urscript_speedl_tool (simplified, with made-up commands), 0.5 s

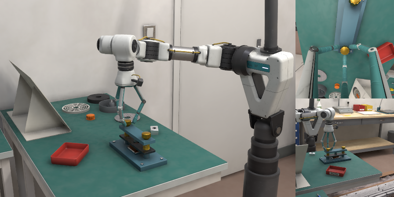R -81 497 1308, 0 100 0, -98 0 -19, 36, tips 0 -25 199, 20 12 200, -21 12 200. Camera 607, 0 30 95, 100 1 0

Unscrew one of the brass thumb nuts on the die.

speedl(in_tool([0.000, 0.000, -0.001, 0.00, 0.01, 1.97]), a=5)
rq_move(197)
set_thumb([0.000, -0.002, 0.000])
set_index([0.005, 0.001, 0.000])
set_middle([-0.002, 0.001, 0.000])
